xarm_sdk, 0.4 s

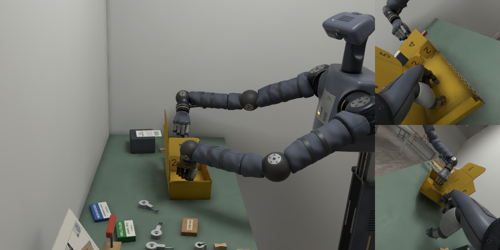R 622 -276 927, 5 33 -94, -2 94 33, 49, tips 15 3 124, 15 90 126, 6 44 74, -10 40 66, -21 39 60. L 606 29 868, 5 0 -100, 2 100 0, 22, tips 16 -20 125, 15 -71 126, 7 -44 74, -10 -40 66, -22 -39 59. Base. Camera 679 1526 1678, -4 -94 -35, -100 2 4
right.set_servo_cartesian([621.6, -276.4, 927.0, 160.6, 2.8, -179.9])
right.set_gripper_position(431)
right.move_thumb(15.3, 3.3, 124.0)
right.move_index(15.2, 90.4, 125.8)
right.move_middle(6.4, 43.7, 74.4)
right.move_ring(-9.9, 40.1, 66.2)
right.move_little(-21.5, 39.1, 59.9)
left.set_servo_cartesian([605.6, 28.8, 868.0, -179.9, 2.9, 178.8])
left.set_gripper_position(197)
left.move_thumb(15.8, -20.2, 125.0)
left.move_index(15.2, -70.9, 125.6)
left.move_middle(6.7, -44.0, 74.0)
left.move_ring(-9.9, -40.1, 66.0)
left.move_little(-21.6, -39.1, 59.2)
base.move(0.0, 0.0, 0.0)

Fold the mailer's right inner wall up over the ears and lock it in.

right.set_servo_cartesian([616.3, -220.2, 947.6, 152.2, 2.8, -180.2])
right.set_gripper_position(433)
right.move_index(15.2, 91.2, 125.4)
right.move_middle(6.2, 43.7, 74.7)
right.move_ring(-9.9, 40.9, 65.5)
right.move_little(-21.1, 39.2, 60.1)
left.set_servo_cartesian([604.8, 30.9, 842.4, -179.0, 2.1, 178.6])
left.set_gripper_position(57)
left.move_thumb(14.3, -30.5, 123.3)
left.move_index(15.7, -67.9, 124.8)
left.move_middle(6.6, -44.0, 73.5)
left.move_ring(-10.0, -40.4, 65.9)
left.move_little(-21.3, -39.1, 59.1)
